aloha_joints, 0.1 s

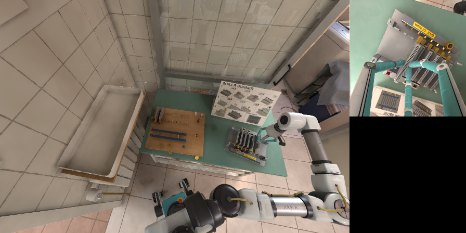R joints 92 119 -80 93 -87 94 111, 238 -685 122, 0 0 -100, 73 69 0, 6, tips 0 -13 199, 6 6 197, -5 6 198. Torso joints 242. Base. Camera 158 -37 989, 47 -18 -86, -36 -93 -1
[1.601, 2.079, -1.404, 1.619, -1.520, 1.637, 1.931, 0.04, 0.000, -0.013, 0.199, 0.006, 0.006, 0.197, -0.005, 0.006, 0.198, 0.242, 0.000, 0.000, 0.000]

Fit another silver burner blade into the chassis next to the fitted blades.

[1.589, 2.074, -1.416, 1.630, -1.542, 1.621, 1.946, 0.00, 0.000, -0.004, 0.196, 0.004, 0.000, 0.195, -0.002, -0.001, 0.195, 0.243, 0.000, 0.000, 0.000]
